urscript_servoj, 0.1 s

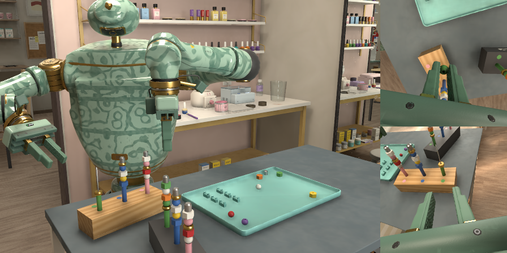R joints 85 39 -74 101 -110 43 -17, 602 -19 142, 39 77 -50, 89 -45 1, 30. L joints 114 41 -90 86 140 -122 10, 568 241 173, -2 0 -100, 98 22 -2, 13. Torso joints 229. Base. Camera 1378 374 410, -97 -9 -23, -9 100 -1
servoj([1.4759, 0.6722, -1.2887, 1.7667, -1.9162, 0.7472, -0.2960]) # right
rq_move(186) # right
servoj([1.9847, 0.7137, -1.5717, 1.5026, 2.4466, -2.1253, 0.1816]) # left
rq_move(225) # left
set_torso([0.229])
set_base([0.000, 0.000, 0.0000])

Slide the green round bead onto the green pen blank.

servoj([1.4753, 0.6725, -1.2882, 1.7660, -1.9135, 0.7467, -0.2987]) # right
servoj([2.0099, 0.5367, -1.5713, 1.3034, 2.4699, -2.1486, 0.1751]) # left
rq_move(255) # left
set_base([0.000, 0.000, -0.0003])
